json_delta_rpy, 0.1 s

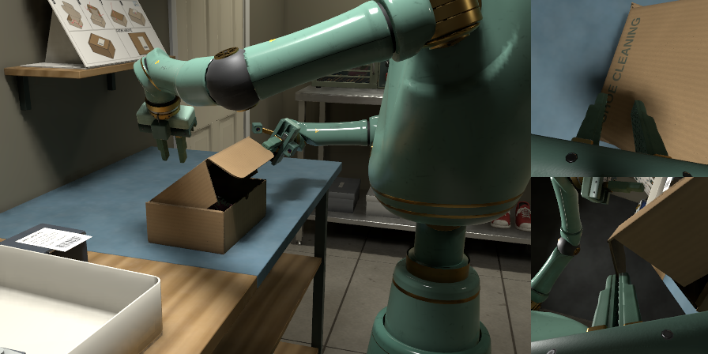R 408 -118 175, 9 99 5, 50 0 -87, 2. L 566 51 185, 8 -44 -90, -100 -7 -6, 30. Base. Camera 26 1142 487, 28 -92 -28, -96 -29 1

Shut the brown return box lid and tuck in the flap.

{"right": {"position": {"x": 4.0, "y": -0.1, "z": -4.7}, "rotation": {"roll": -0.3, "pitch": -6.6, "yaw": 0.0}, "grip": 0.00}, "left": {"position": {"x": -3.1, "y": -8.8, "z": -8.7}, "rotation": {"roll": 0.3, "pitch": 0.2, "yaw": -1.3}}}
